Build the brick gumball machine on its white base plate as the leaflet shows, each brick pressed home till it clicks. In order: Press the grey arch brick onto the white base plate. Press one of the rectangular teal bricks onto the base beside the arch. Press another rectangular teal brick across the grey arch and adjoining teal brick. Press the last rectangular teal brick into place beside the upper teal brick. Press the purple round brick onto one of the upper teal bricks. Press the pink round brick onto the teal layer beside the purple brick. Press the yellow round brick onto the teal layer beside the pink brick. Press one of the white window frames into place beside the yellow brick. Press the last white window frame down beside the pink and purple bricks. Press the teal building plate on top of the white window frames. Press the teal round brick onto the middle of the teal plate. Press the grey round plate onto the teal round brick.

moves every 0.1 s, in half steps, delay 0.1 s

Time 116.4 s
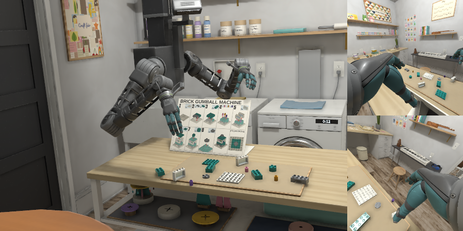C512 R500598653529596495496496400096t515488623i521606624m504606625r487607622e418603714 L584577756465577447452533581096t515512623i521394624m504394625r487393622e577596877

hold
Lm500502500
Li498500500m500519499r500511501
Li496500500m500544485r500542494
Li495500500m502555462r502563467
Lm502540457r503550448
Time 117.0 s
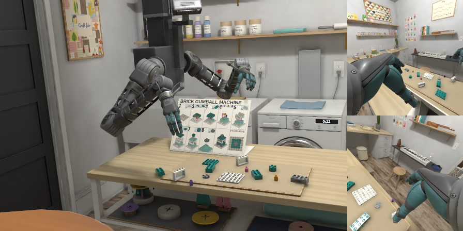C512 R500598653529596495496496400096t515488623i521606624m504606625r487607622e418603714 L584577756465577447452533581086t515512623i518395624m504429617r487424620e577596877

Li498500500m502517470r502522457
Lr501502478
Lm500501494r500500492
Lt500499500i500501500m500500495r500500496
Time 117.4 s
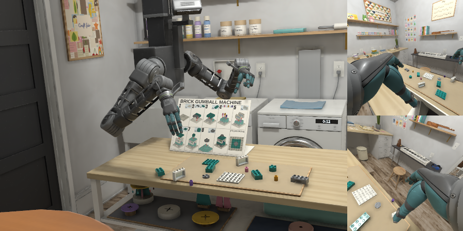C512 R500598653529596495496496400096t515488623i521606624m504606625r487607622e418603714 L584577756465577447452533581072t515512623i515395624m506457579r490460569e577596877

R500488500500496500500 L500486500t500488501i500511501
R500466500501492499500 L500464500t500491501i500509501
R500438497501486499500 L500442500t500492501i500508501
R500414497502480496500 L500430500
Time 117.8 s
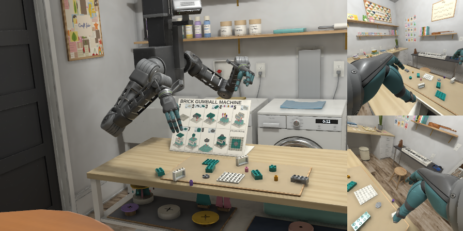C512 R500594654529596496499496400096t515488623i521606624m504606625r487607622e419603712 L584573756465577447452533581058t515503624i516404625m506457574r490460566e578595876

R504398502503474497500e519466433 L500434500t500492501i500508501m500500499r500500499
R508390509504472496500e500436424 L500446500t500499500i499500500m501500500r500500499
R518402519504468496500e484422430 L500468500t500493500i500507500m500500499
R526426528504464496500e491438449 L499486499t500502500i500499500m500500501r500500501
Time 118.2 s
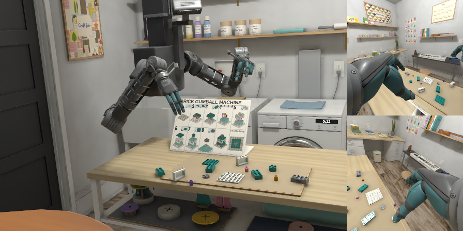C512 R501573655531595503517498401096t515488623i521606624m504606625r487607622e422596700 L585560756465577447452534581050t515498625i515409626m506457574r490460565e583590872

R535450538506462495500e507466463 Lt500495500i500506500m500500499r500500499
R541464544505462493500e517482474 Lt500503499i500496499m500500501r500500501
R545474548505460493500
R548480554503460494500 Lr500500501
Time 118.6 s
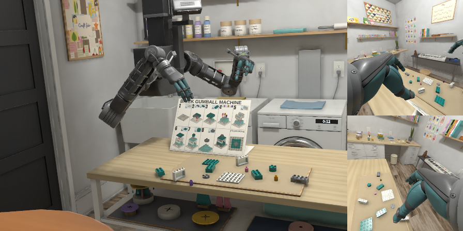C512 R508563663532593515542500409096t515488623i521606624m504606625r487607622e422587692 L584560755465577447452533581048t515496624i515411625m506457574r490460566e584589871

R549484556506462495500
R550484554506464495500
R545486548504468496500
R538488541503472494500
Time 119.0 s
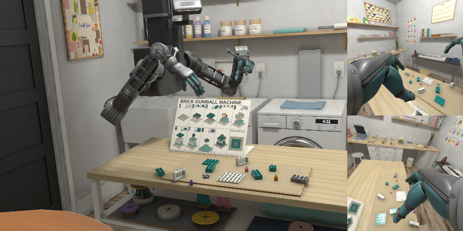C512 R518560674530592526564501424096t515488623i521606624m504606625r487607622e425583687 L584560755465577447452533581052t515499624i515408625m506457575r490460566e584589871

R527492532503478494500
R520494525503484497500
R514496515501490499500
hold
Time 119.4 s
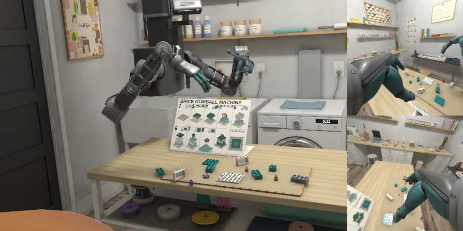C512 R523558681528591531575500433096t515488623i521606624m504606625r487607622e428580684 L584560756465577447452533581052t515499624i515408625m506457575r490460566e584589871

hold
hold
Le508484514
Le520458533
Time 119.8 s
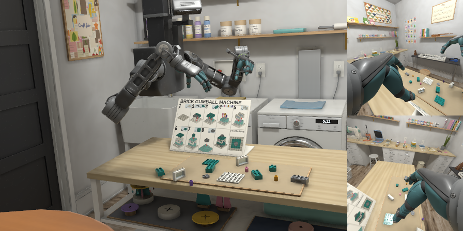C512 R524558681528591532575500434096t515488623i521606624m504606625r487607622e428580684 L584560755465577447452533581052t515499624i515408625m506457575r490460566e583589871

Le526436549
Le525428550
L500500500e521428546
Le518426540
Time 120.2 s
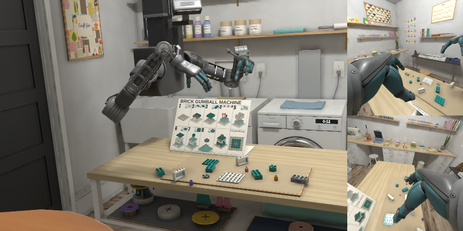C512 R524558681528591532575500434096t515488623i521606624m504606625r487607622e428580684 L584560755465577447452534581052t515499624i515408625m506457575r490460566e588578879

Le514430536
L501500501e510434532
Le508434526
L500500500501500501500e506436521
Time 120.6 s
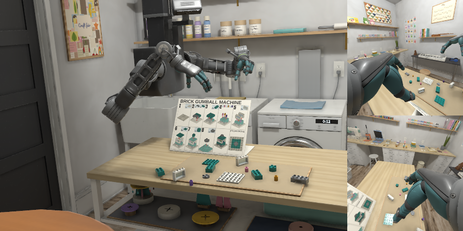C512 R524558681528591532575500434096t515488623i521606624m504606625r487607622e428580684 L585560755465577447452534581052t515499624i515408625m506457575r490460566e591564886

L500500500e505434517
Le502436517
Le501438513
Re496494498
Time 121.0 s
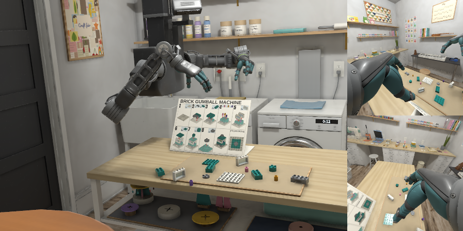C512 R524558681528591532575500434096t515488623i521606624m504606625r487607622e428580684 L584560755465577447452533581052t515499624i515408625m506457575r490460566e592551890

R500500500
L500498500499500501500
hold
hold
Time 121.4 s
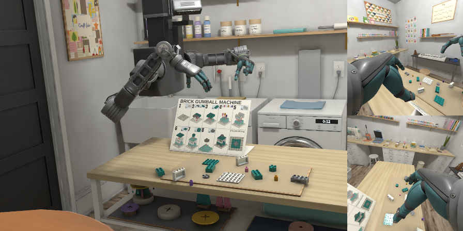C512 R524558681528591532575500434096t515488623i521606624m504606625r487607622e427579683 L585560755465577447452533581052t515499624i515408625m506457575r490460566e592546891

hold
B500499498
B500494491
B500486479
L497500497 B500477466
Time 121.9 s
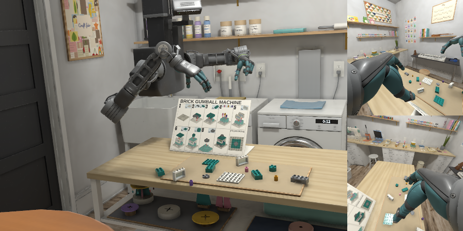C512 R523558680528591532575500434096t515488623i521606624m504606625r487607622e426579683 L584560754464577447452533581052t515499624i515408625m506457575r490460566e592546890

B501469454
B502462444
B504456435
B506450428
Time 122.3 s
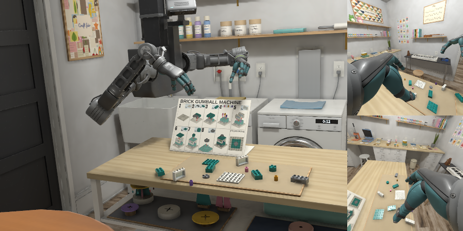C512 R502558666532591528566500425096t515488623i521606624m504606625r487607622e407579680 L572560732458577452462533586052t515499624i515408625m506457575r490460566e596546866

B509446422
B513443418
B517443415
B520443415
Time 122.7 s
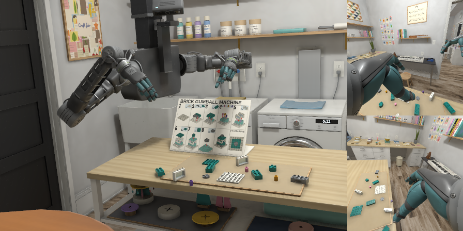C512 R464558644537591521549500413096t515488623i521606624m504606625r487607622e374580678 L546560694449577462481533592052t515499624i515408625m506457575r490460566e598546820

B522446416
B524450420
B525455426
B525461433
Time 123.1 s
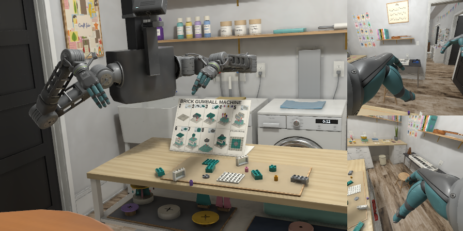C512 R422558627541591512528500404096t515488623i521606624m504606625r487607622e343580681 L514560656441577475503533594052t515499624i515408625m506457575r490460566e594546767

B523468442
B520475451
B516481463
B511488474
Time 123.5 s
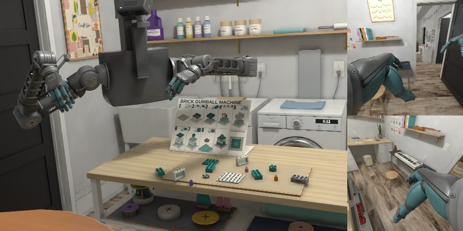C512 R394558619542591505511500401096t515488623i521606624m504606625r487607622e325580686 L489560633438577485519533592052t515499624i515408625m506457575r490460566e586546728

B506494487
hold
hold
hold
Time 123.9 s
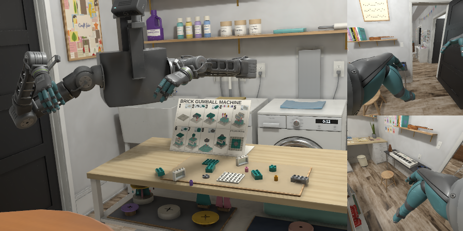C512 R386558618542591503506500400096t515488623i521606624m504606625r487607622e320579688 L482560627438577488524533591052t515499624i515408625m506457575r490460566e583546717

hold
L520510501501496499500
L542520502503490500500
L569534501506482500500
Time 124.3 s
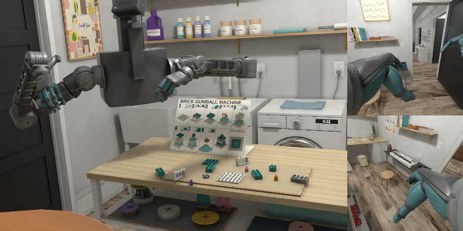C512 R386558618542591503506500400096t515488623i521606624m504606625r487607622e320579688 L483560627438577488523533592052t515499624i515408625m506457575r490460566e584546718

L585540500507478499500
L596546501509476497500
L602548501510476499500
L603550502510476499500
